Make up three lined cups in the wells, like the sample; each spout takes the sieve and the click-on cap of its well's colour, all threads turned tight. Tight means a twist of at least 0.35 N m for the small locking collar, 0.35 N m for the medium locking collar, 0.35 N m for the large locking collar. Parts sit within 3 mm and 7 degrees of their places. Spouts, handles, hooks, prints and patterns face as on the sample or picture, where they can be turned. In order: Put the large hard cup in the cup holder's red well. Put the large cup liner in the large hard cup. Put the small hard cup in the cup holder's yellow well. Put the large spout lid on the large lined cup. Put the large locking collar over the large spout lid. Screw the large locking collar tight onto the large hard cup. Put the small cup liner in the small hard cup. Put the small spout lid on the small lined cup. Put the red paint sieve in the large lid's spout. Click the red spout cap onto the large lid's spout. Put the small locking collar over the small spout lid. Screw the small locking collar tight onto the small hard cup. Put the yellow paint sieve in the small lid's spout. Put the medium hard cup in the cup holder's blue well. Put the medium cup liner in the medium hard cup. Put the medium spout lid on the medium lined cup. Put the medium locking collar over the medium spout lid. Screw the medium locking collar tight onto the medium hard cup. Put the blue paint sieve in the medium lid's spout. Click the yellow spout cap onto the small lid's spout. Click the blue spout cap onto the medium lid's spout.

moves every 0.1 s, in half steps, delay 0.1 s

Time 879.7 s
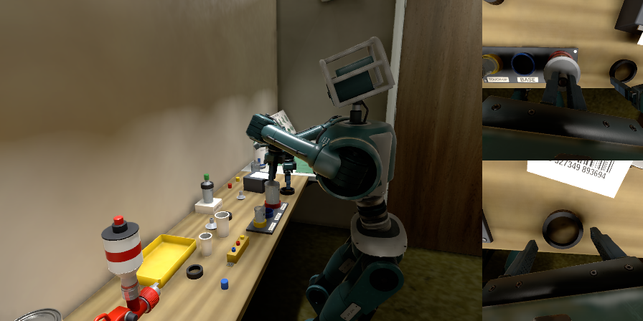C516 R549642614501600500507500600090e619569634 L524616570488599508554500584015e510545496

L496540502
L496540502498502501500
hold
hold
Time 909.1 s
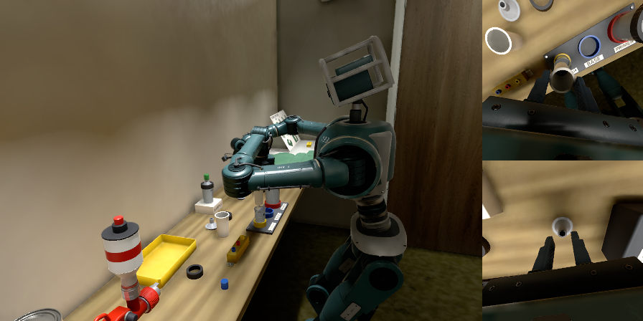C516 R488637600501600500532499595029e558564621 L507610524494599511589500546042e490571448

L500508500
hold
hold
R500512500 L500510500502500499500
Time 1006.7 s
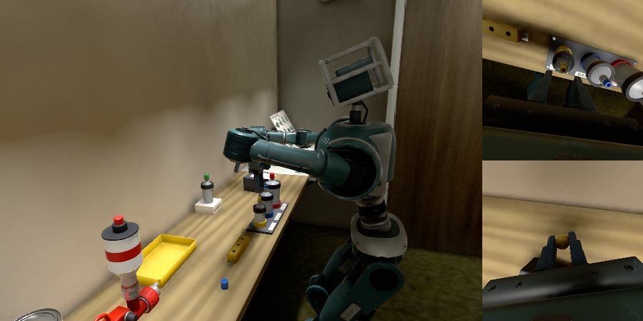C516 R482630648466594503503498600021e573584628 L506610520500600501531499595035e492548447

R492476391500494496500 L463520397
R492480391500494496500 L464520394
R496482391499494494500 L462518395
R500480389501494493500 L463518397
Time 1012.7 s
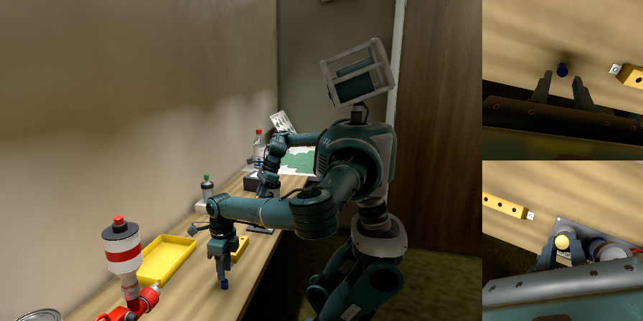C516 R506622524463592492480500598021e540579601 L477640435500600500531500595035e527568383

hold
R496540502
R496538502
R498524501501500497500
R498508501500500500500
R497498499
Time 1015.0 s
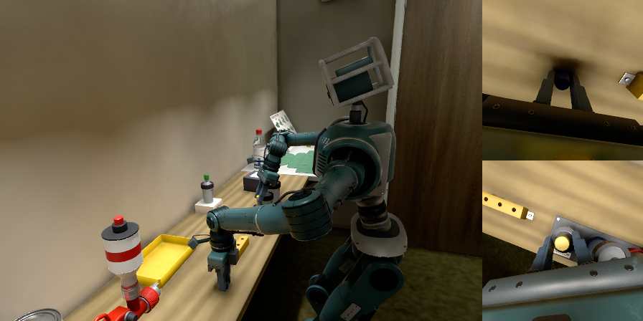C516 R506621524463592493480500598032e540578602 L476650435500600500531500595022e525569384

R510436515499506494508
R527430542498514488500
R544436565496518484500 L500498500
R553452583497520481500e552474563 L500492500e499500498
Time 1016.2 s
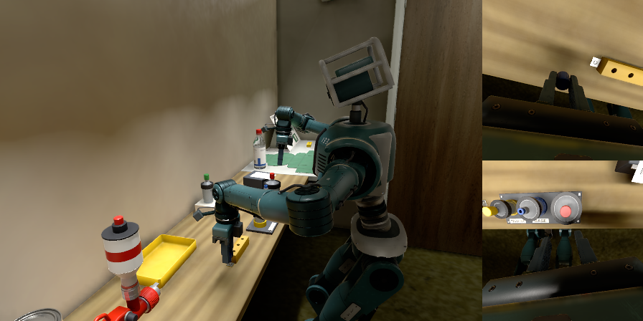C516 R535596568491600498519504598040e576564631 L480631445496600501531500595021e525566384

R546490573502516487500 L536462597503500505500
R532492551502510492500 L536468597503500505500
R520496533502506495500 L535472599503502505500e440470561
R509498513 L535474599503502505500e439468573
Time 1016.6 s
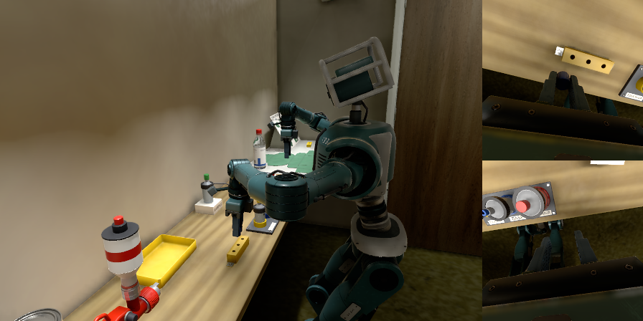C516 R545594584499600499531501595040e594565635 L487622466492600502530501595021e514562393

R502500504 L537474598503500505500e443468580
L535474599504500507500
L536474601504500507500
L536474601503500505500
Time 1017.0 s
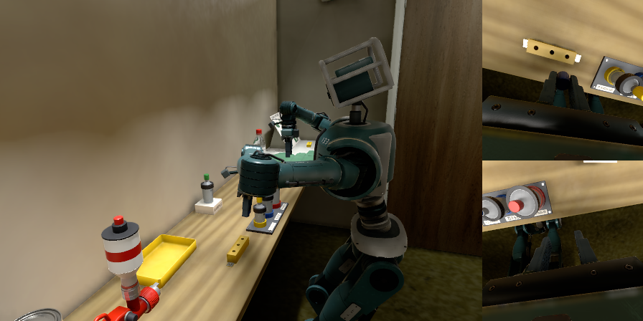C516 R546594585501600500532500595040e596565635 L495617487487599504531501595021e501555411

L535474599503500505500
L537474598504500507500e479466609
L537474598504500507500e489464610
L537472600504500507500
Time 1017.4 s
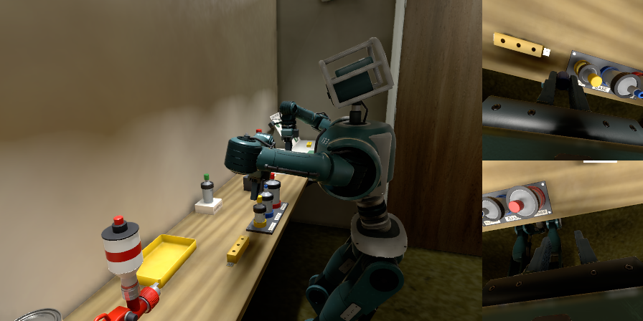C516 R546594585501600500532500595040e595565635 L503611510482598505531501595021e494548435

L536474601503500505500
L535478599503500505500
L536484597503500505500
L529502580503502505500
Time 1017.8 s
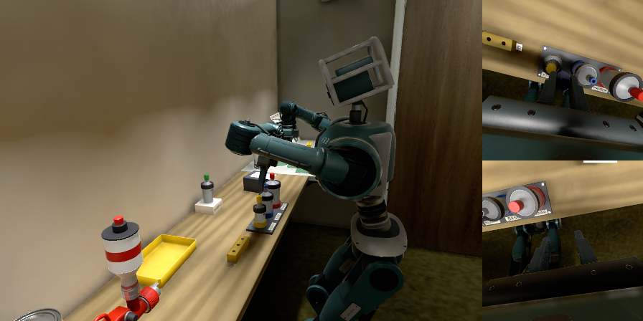C516 R546594585501600500532500595040e596565635 L510605532477597507531500595021e494543459

L520522559
L510530531503500501500
R500500500 L503524510
L502514499
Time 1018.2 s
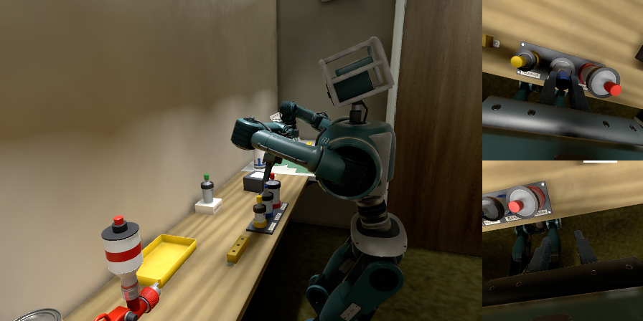C516 R546594585501600500532500595040e596565635 L515608545475596508531500595021e497544474

hold
hold
L500500500
L500502500
L498508501
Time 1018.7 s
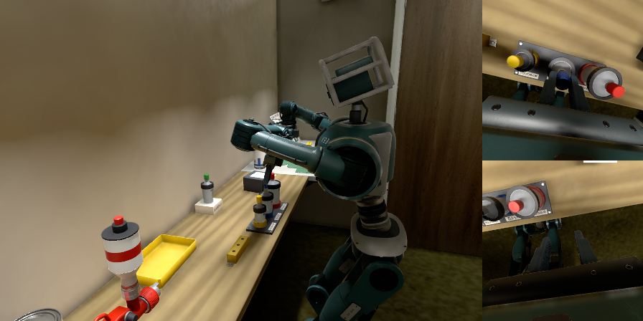C516 R546594585501600500532500595040e596565635 L516610545475596509531500595021e497545474

L498516501499500498500
L500518500
L500518500
L502514499
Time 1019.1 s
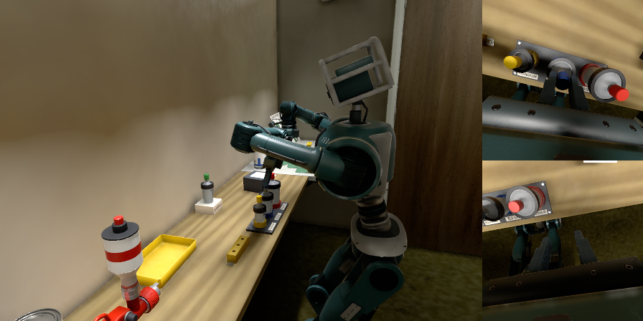C516 R546594585501600500532500595040e596565635 L515613545476597508531500595021e497547474

L504510498
L500506500
L496504502
L495502503
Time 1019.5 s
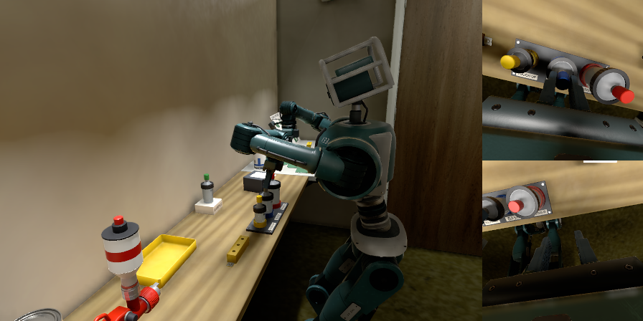C516 R546594585501600500532500595040e596565635 L515615545476597508531500595021e497548475

L494502501499500498500
L497506499494500485500
L500508500490500473500
L500506500493500479500
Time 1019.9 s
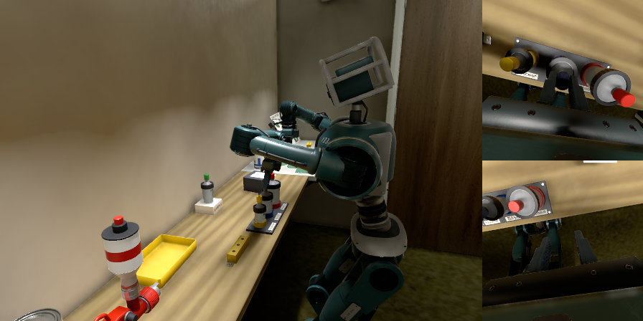C516 R546594585501600500532500595040e596565635 L515616545483598505531500595021e496549474

hold
L502500499
hold
hold
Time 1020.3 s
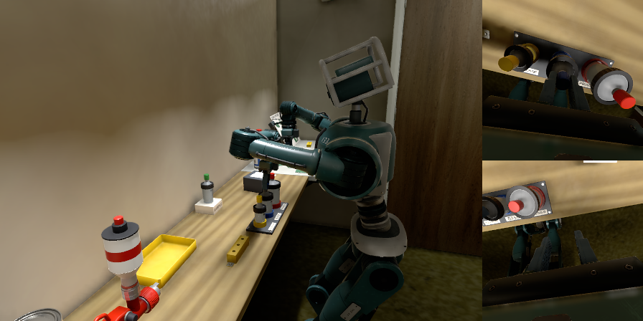C516 R546594585501600500532500595040e596565635 L515617545490599503531500595021e495552474

L500502500495500487500
L502504499491500475500
L500508500495500482500
L500512500499500494500
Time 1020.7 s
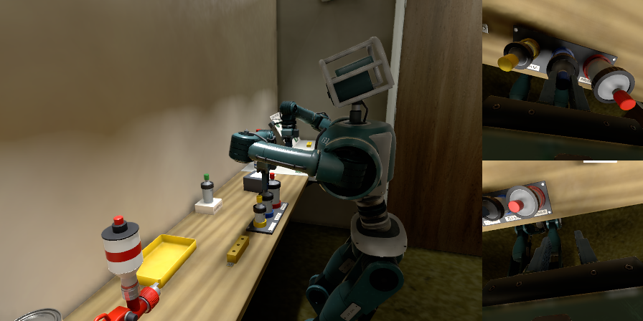C516 R546594585501600500532500595040e596565635 L515617545501600500531500595021e495554474

L500520500
L500528500e500508504
L502536499e500510504
L499540498
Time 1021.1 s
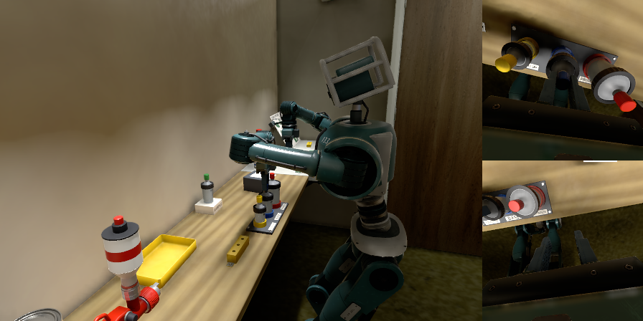C516 R546594585500600500532500595040e596565635 L515618545501600500531499595021e495555474

L499542498
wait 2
L499526498
L500508500500500500500
L498498501
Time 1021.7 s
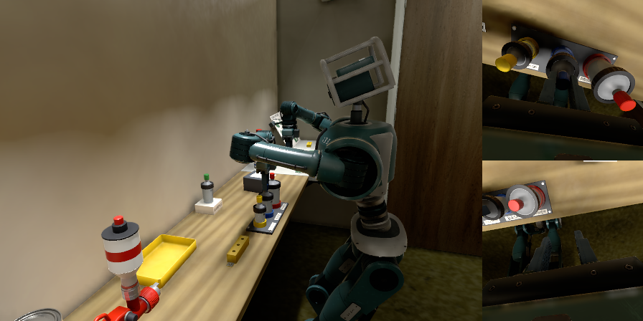C516 R547594585500600500532500595040e596565635 L515618545501600500531500595021e495555474

L500490500
L500490500
hold
hold
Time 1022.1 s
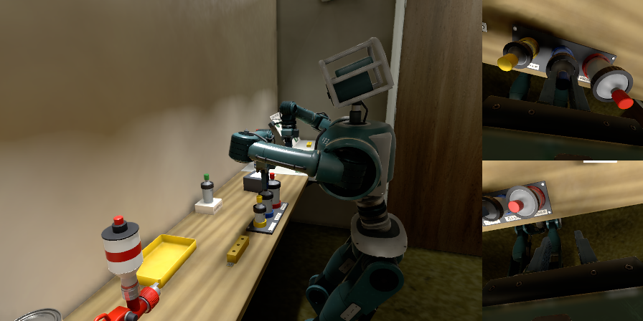C516 R546594585501600500532500595040e596565635 L515616545501600500531499595021e495554473

hold
L502502499500496500500
L502506499500494500500
L502508499500494500500
L500506500500498500511
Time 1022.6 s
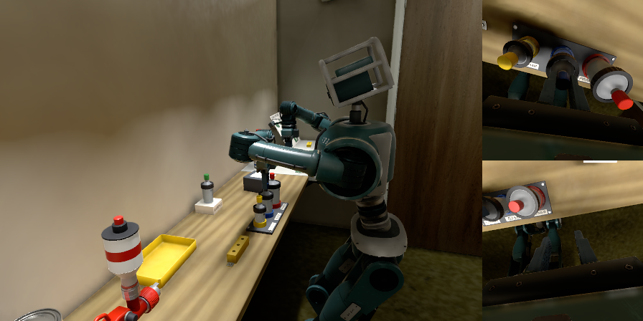C516 R546594585501600500532500595040e596565635 L515617545501600500529499596021e495554473

L500504500
hold
hold
L500498500
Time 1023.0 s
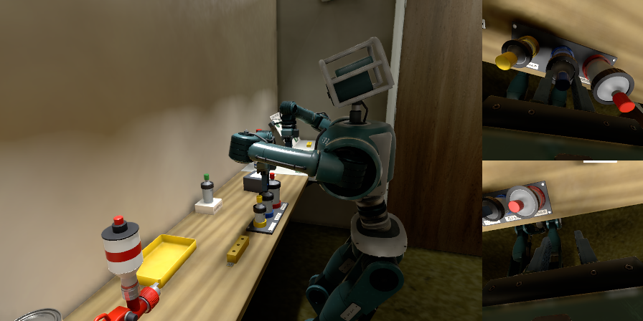C516 R546594585501600500532500595040e596565635 L515618545501600500528499596032e495555473

L500490500
L499480498
L500464496
L502452487500500500508
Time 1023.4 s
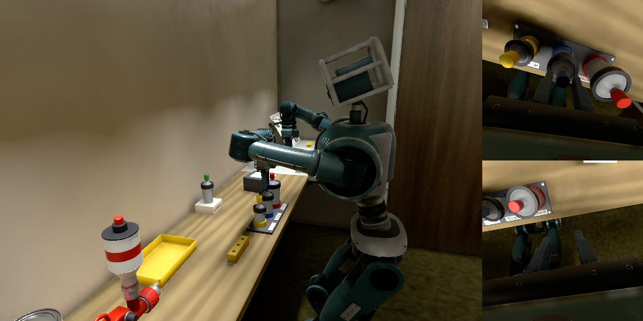C516 R546594585501600500532500595040e596565635 L515615545501600500528499596032e495553473

L503456462
L505470434500502500500
L508486412
L509498402498502501500e490492413
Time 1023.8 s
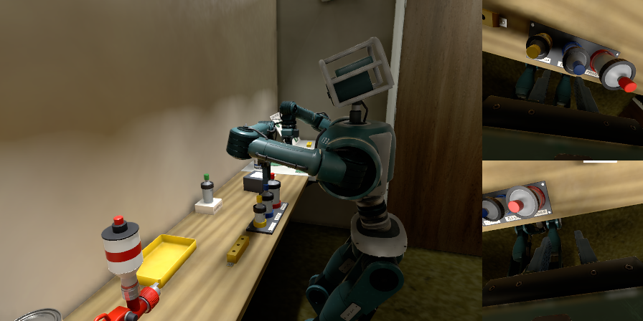C516 R546594585501600500532500595040e596565635 L516606535501600501529499596040e494549465

L510506400498502501500e495496410
L509510402e499504408
L509510416499502498500e503508421
L506508431e508502434
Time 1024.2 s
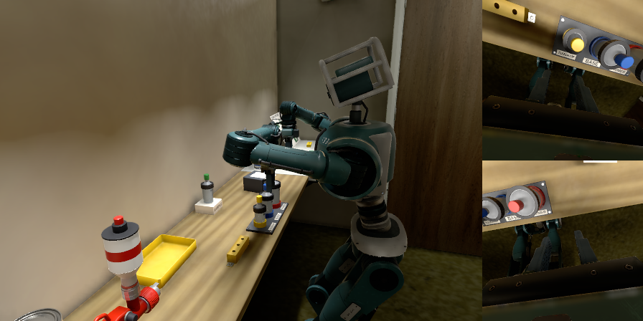C516 R546594585501600500532500595040e596565635 L518607513500600501530499595040e492548445

L504506452497502499500e506504456
L504504473
L502502487
L500500496500500500500
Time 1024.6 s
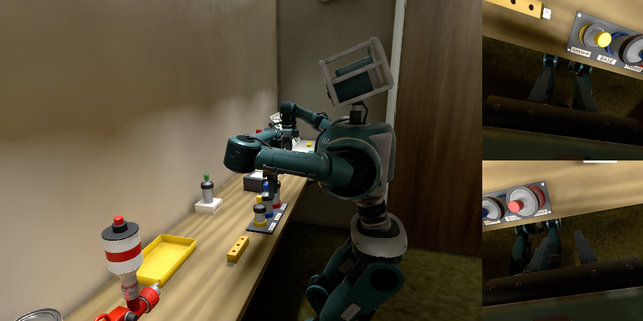C516 R546594585501600500532500595040e596565635 L519609504500600500531500595040e493549435

hold
hold
hold
hold
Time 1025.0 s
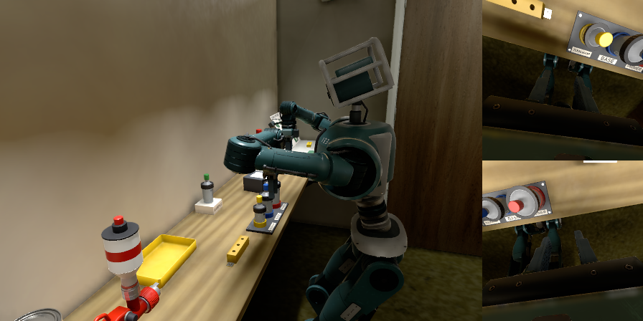C516 R546594585501600500532500595040e596565635 L519608504500600500531500595040e493550434

hold
hold
hold
hold
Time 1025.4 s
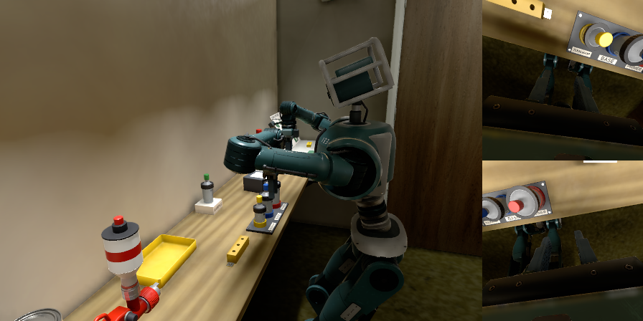C516 R546594585501600500532500595040e596565635 L519609504500600500531500595040e493550434

done
